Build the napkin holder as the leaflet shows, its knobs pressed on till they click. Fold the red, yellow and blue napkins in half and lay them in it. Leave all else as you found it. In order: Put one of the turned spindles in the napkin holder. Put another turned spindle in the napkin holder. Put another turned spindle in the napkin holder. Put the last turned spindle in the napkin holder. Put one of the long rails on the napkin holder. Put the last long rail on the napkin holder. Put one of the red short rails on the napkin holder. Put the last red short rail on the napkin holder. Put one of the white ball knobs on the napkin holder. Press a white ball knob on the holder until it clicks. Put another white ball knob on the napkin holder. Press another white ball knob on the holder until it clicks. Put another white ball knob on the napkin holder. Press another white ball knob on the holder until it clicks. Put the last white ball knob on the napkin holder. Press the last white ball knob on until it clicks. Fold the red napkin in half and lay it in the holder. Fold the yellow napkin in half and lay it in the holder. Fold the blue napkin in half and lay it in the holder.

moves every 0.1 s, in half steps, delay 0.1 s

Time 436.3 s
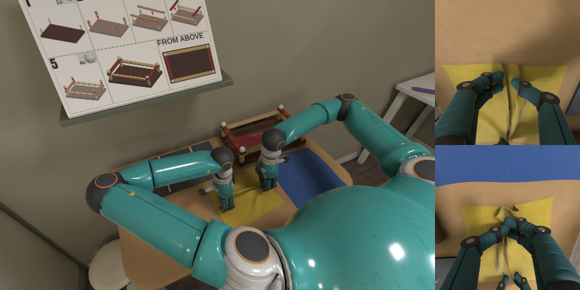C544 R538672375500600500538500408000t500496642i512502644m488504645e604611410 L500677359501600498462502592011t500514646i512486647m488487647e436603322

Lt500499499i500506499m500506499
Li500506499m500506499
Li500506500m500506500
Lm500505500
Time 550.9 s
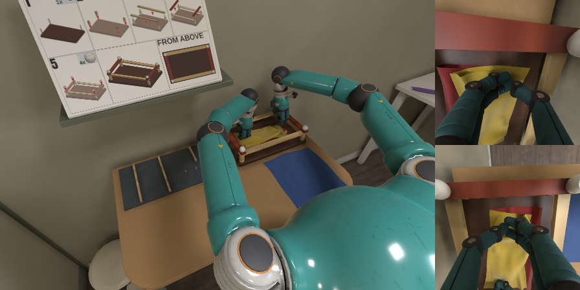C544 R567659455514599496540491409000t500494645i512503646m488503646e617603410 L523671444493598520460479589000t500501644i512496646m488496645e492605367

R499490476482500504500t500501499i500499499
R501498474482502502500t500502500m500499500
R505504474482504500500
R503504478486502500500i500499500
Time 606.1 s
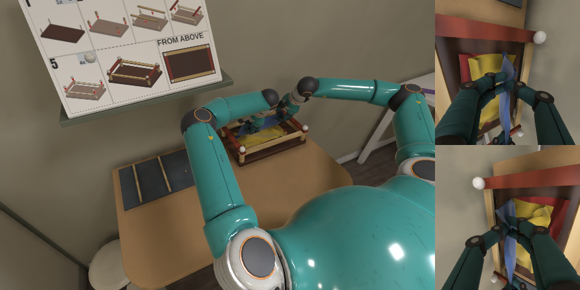C544 R565651455480587545535549421000t500495647i512506648m488506647e647601405 L528653438480586546465449579000t500505643i512492645m488491645e484589362

R500502498 L500488496
R500502500498500498500 L500490498
R502502500 L500492498502500500500
L500494498
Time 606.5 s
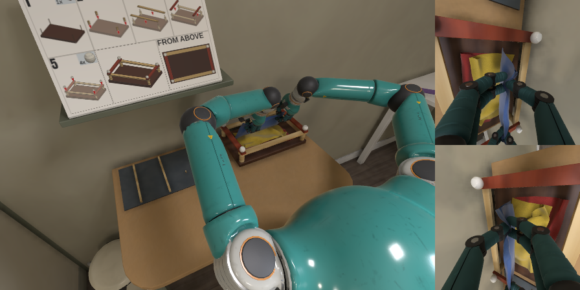C544 R565651455480587544536549420000t500495647i512506648m488506647e647601405 L528651437479586547465449579000t500505643i512492645m488491645e484588362

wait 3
R500500500
hold
hold
R498500504502500502500 L496500506502500502500
R498500506504500502500 L494500512504500502500
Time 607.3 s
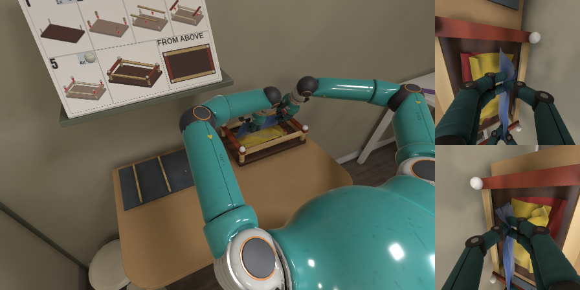C544 R565651455480588544536548420000t500495647i512506648m488506647e647601405 L529650437479586547465448578000t500505643i512492645m488491645e484587362

R498500508506500502500 L494500516506500502500
R496500510506500502500 L494500516508500504500
R496500510506500504500 L494500516508500504500
R496500510506500504500 L494498516508500504500
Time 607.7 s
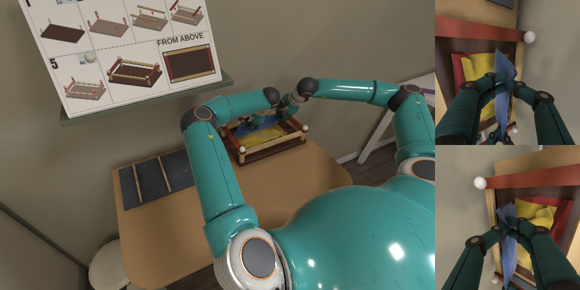C544 R564651457479585548535552422000t500495647i512506648m488506647e647602405 L527650441477583552467444576000t500505643i512492645m488491645e485588362

R496500510508500504500 L494500516506500502500
R496500510508500502500 L494500516506500502500
R496500508506500502500 L492500514508500504500
R496498506504500502500 L494498512508500504500
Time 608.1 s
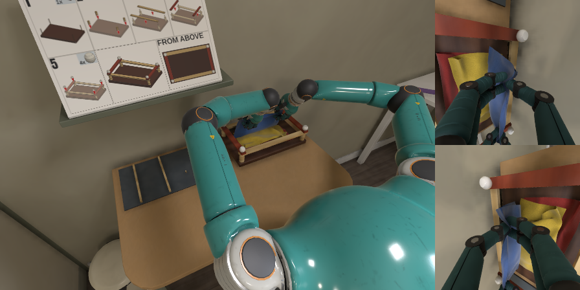C544 R563651459477582552534557425000t500495647i512506648m488506647e647602405 L526650444476580555468439573000t500505643i512492645m488491645e485589362

R498500504 L498498508
hold
L500500500
hold
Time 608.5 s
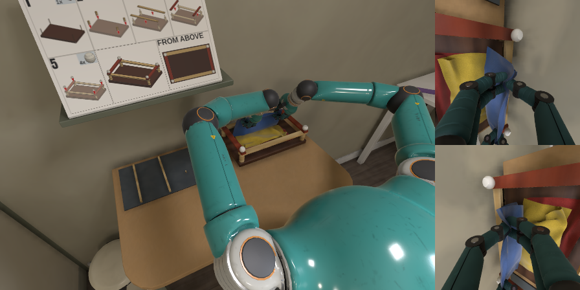C544 R563651460476581553533558426000t500495647i512506648m488506647e647603405 L525649446475578558469437571000t500505643i512492645m488491645e486589363

hold
hold
hold
hold
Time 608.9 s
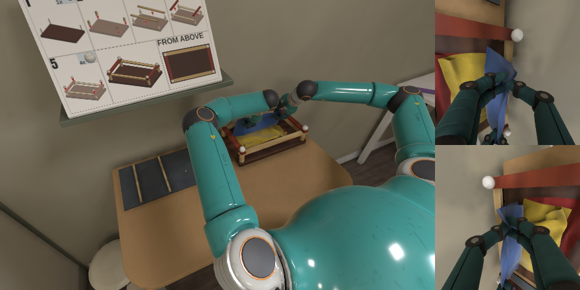C544 R563651460476581553533558426000t500495647i512506648m488506647e647603405 L525649446475578558469437571000t500505643i512492645m488491645e485589362

hold
hold
hold
hold
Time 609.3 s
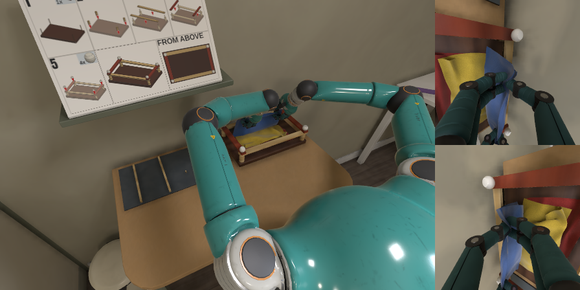C544 R563651460476581553533558426000t500495647i512506648m488506647e647603405 L525649446475578558468437571000t500505643i512492645m488491645e485589362

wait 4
R500496504502500502500 L500496504
R500492506504500502500 L498492506502500502500e506488498
R500490508506500502500 L500490506504500502500e504490498
R500490508 L500490506e502498500
R500492508504500502500 L498492506502500502500e500498498
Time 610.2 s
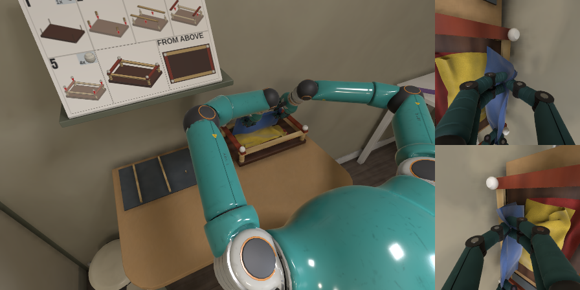C544 R562650461475579556533561428000t500495647i512506648m488506647e648602405 L525648447474577559469436570000t500505643i512492645m488491645e486588362

R498492508504500502500 L498490508
R500496504 L498494504502500500500
hold
hold
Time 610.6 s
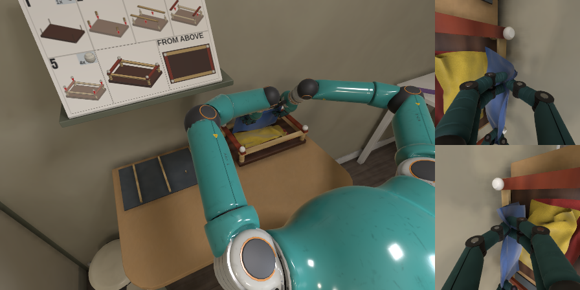C544 R562648462474578557532563429000t500495647i512506648m488506647e648602405 L525646448474576560470435569000t500505643i512492645m488491645e487587362

L500502500
hold
hold
hold
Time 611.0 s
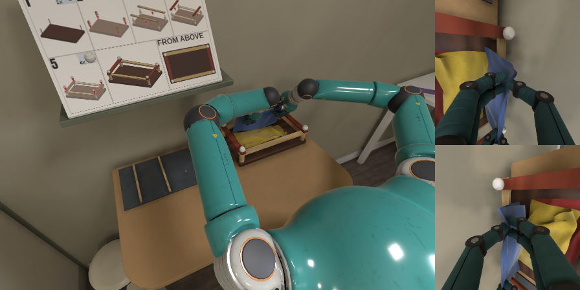C544 R562648462474578557532563429000t500495647i512506648m488506647e648602405 L525646448474576560469435569000t500505643i512492645m488491645e487587362

hold
hold
hold
hold
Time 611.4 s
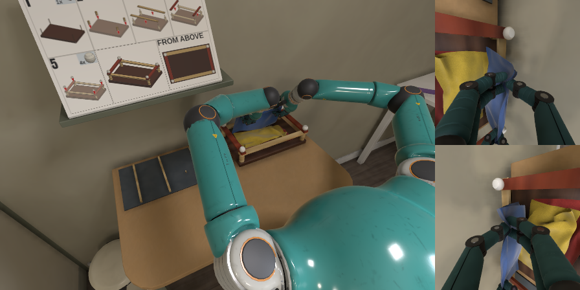C544 R562648462474578557532563429000t500495647i512506648m488506647e648602405 L525646448474576560469435569000t500505643i512492645m488491645e487587362

hold
R500504500 L500504498
R502506498498500500500 L500508496498500500500
R502510496 L502510496496500498500
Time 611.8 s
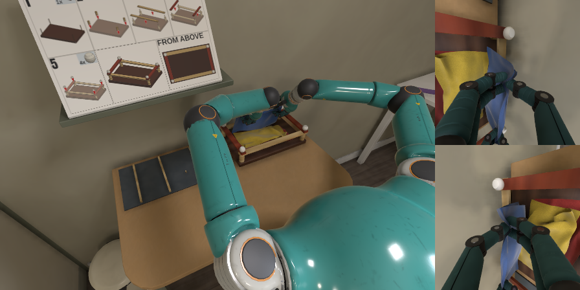C544 R562649462474578557532563429000t500495647i512506648m488506647e648603405 L525647448474576560469435569000t500505643i512492645m488491645e487587362

R502510498498502498500 L502508496
R502510498496502498500 L502508496498500498500
R502508496 L500508496496500500500
R504508494496500498500 L502508494496500498500
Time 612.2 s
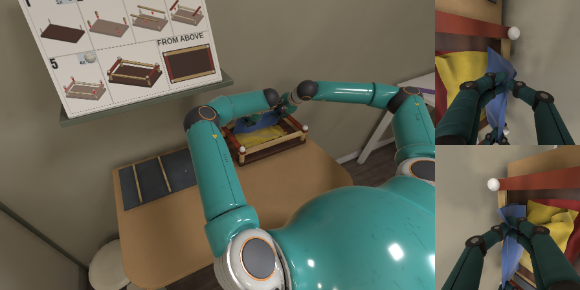C544 R563650462476579556532561427000t500495647i512506648m488506647e648603405 L525649447475577558469436571000t500505643i512492645m488491645e486588363

R504508492496500498500e502490498 L506506490494500498500
R504506492494500498500e502490498 L506506488494500498500
R504504490494500498500 L506506488494500496500
R504508490494500496500 L506508486494500496500
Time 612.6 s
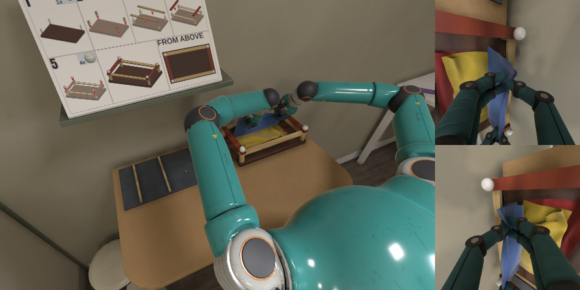C544 R564652460477582552533557425000t500495647i512506648m488506647e648602405 L527650445476580555468440573000t500505643i512492645m488491645e486588363

R504506492 L506506488494500496500
R504506492496500498500 L506506488492500498500
R506506490494500498500 L504506488492500498500
R504506492492500496500 L506506488494500496500
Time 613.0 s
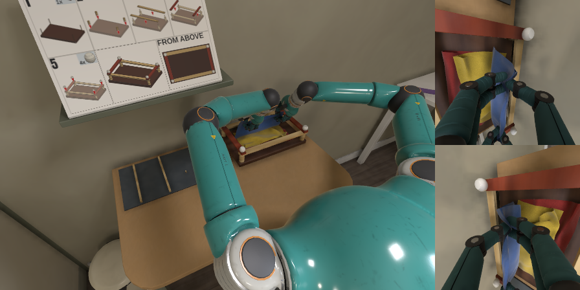C544 R564654457478584550534554423000t500495647i512506648m488506647e648602404 L528652442478583551467445576000t500505643i512492645m488491645e486589363

R504506494492500496500 L504506490494500496500
R502504494494500498500 L504506492492500496500
R504504492494500498500 L504506492492500498500
R504504494492500496500 L504506492494500498500
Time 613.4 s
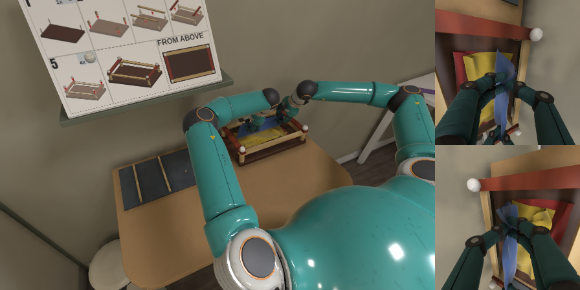C544 R565655456480587546535550421000t500495647i512506648m488506647e648602405 L529653440480586547465449579000t500505643i512492645m488491645e486589363

R502504494492500496500 L504504492494500496500
R500504496
L500502498
hold
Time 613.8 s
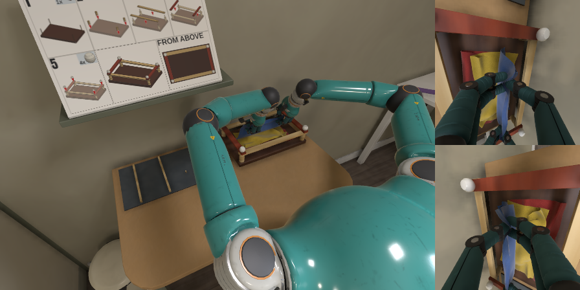C544 R566656455481589542536545419000t500495647i512506648m488506647e647602405 L529654438481588543464453581000t500505643i512492645m488491645e486590363

hold
hold
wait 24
R502502498498500498500 L502502496496500498500
R504504494494500498500 L504506490492500496500
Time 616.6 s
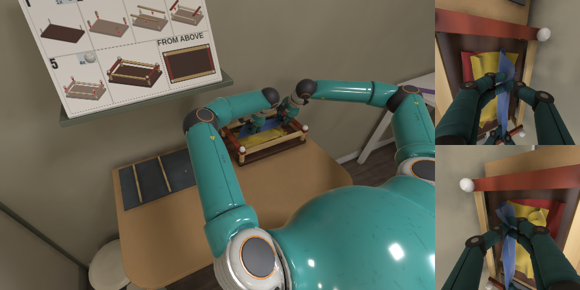C544 R566656454482589541536545418000t500495647i512506648m488506647e647602405 L530654438482589542464454581000t500505643i512492645m488491645e486590363

R504506494492500498500 L504510490492500496500
R504506494492500496500 L504510490492500496500
R502506492494500496500 L504508488492500496500
R502506494494500496500 L506508488492500496500
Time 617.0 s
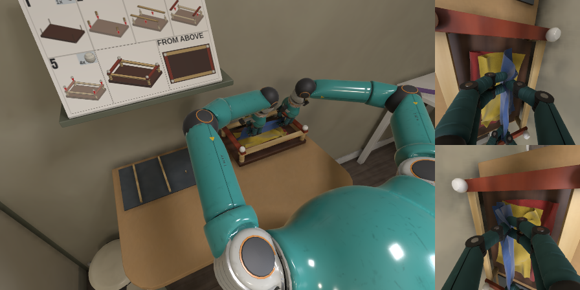C544 R566657453484592536537540416000t500495647i512506648m488506647e646602405 L531656435484592537463460584000t500505643i512492645m488491645e485591363

R504506494492500496500 L504510490490500496500
R504506496492500496500 L504510494490500496500
R502506494494500498500 L504510494490500496500
R502506494494500498500 L504510492490500496500
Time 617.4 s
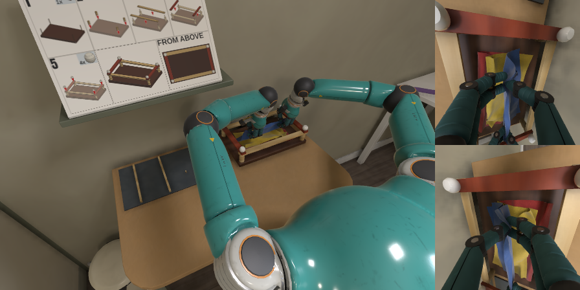C544 R567659451486594531538534414000t500495647i512506648m488506647e645602406 L532658433487595530462468587000t500505643i512492645m488491645e486593364

R504506494492500496500 L502512492490500496500
R502506496492500496500 L502512494490500496500
R502506496494500496500 L502510496492500496500
R502506496494500498500 L502508498492500496500
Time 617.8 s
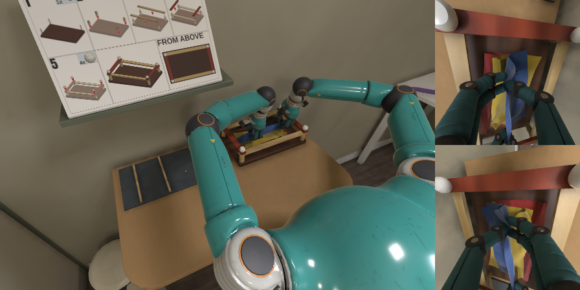C544 R568660450488596527539529413000t500495647i512506648m488506647e644603406 L532661432490597523461474588000t500505643i512492645m488491645e486595364

R502504496494502498500 L502510496492500496500
R502504498494502498500 L500510496492500496500
R502506498494500498500 L500510496492500496500
R502506496496500496500 L502510498492500496500
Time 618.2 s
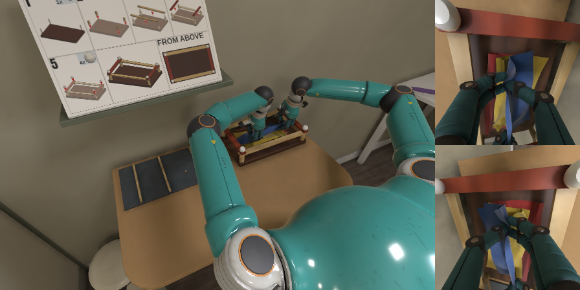C544 R568661449490597522539524411000t500495647i512506648m488506647e642603407 L532663431493598517460482590000t500505643i512492645m488491645e487597365

R502504498498500498500
R500500500
hold
hold
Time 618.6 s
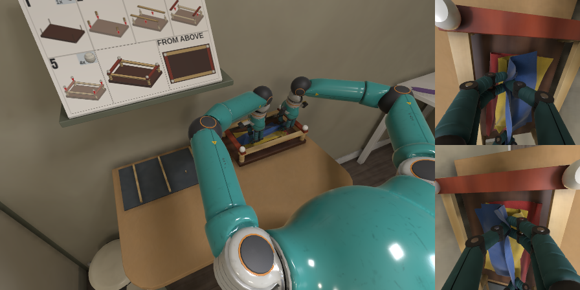C544 R568661449491597521539523411000t500495647i512506648m488506647e642603407 L533664431494599515460484590000t500505643i512492645m488491645e488598365

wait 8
R500500500496500498500t500515492i500487494m500490495 L498500502498500500500t500494497i500505498m500506498
R500500500494500496500t500505495i500495496m500497497 L498500504496500498500t500501500i500501500m500501500
R500502500492500496500t500493498i500505498m500506499 L498500504t500509502i500495501m500496501
R502502500492500496500t500489499i500509499m500510500 L498500504498500498500t500512503i500493502m500493502
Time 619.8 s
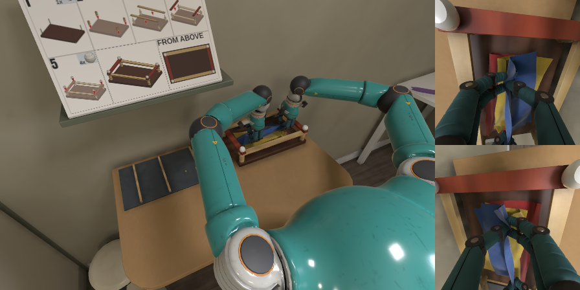C544 R568661449492598518540520410000t500494646i512506647m488506647e640604407 L532664431494599513460486591000t500506643i512492645m488491645e489599365

R500500498494500498500t500488500i500511500m500511501 L498500504t500511502i500493501m500493501
R500500498494500498500t500492500i500507500m500507500 L498502504498500500500t500506501i500496501
Rt500497500i500503500m500502500 L498502504498500500500t500502500
hold
